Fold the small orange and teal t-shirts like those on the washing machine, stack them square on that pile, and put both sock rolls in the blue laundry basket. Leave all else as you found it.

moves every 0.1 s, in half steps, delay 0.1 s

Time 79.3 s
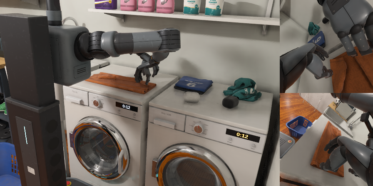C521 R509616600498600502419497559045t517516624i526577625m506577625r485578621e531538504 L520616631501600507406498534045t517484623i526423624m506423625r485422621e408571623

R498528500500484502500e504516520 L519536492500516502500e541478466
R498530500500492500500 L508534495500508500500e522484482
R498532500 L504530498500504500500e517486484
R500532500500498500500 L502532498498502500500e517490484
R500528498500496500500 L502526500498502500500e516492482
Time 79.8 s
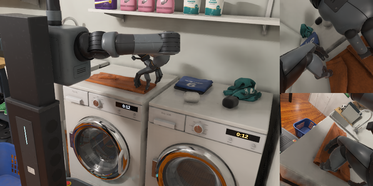C521 R508624600497600501413497550045t517516624i526577625m506577625r485578621e532542509 L524625629499600506410497544045t517484623i526423624m506423625r485422621e420565614

R500520498 L502518502e513494485
R500512500 L500510500
hold
hold
hold
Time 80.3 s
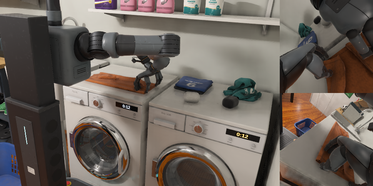C521 R509628600497600501412497548045t517516624i526577625m506577625r485578621e532545510 L524629629499600506411497545045t517484623i526423624m506423625r485422621e422564611

R500502500 L500502500
R500504500 L500506500
R500506500 L500508500
R500508500 L500506500e508490495
hold
hold
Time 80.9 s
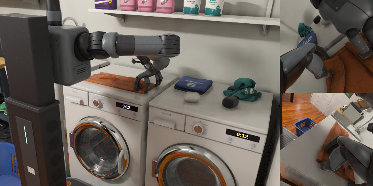C521 R509629600497600502412497548044t517516624i526577625m506577624r485578621e532545511 L524630629499600506411497545045t517484623i526423624m506423625r485422621e423563610

Ri500501500
Rm500501500
L500502500
L500504500
L500506500
Rm500501501
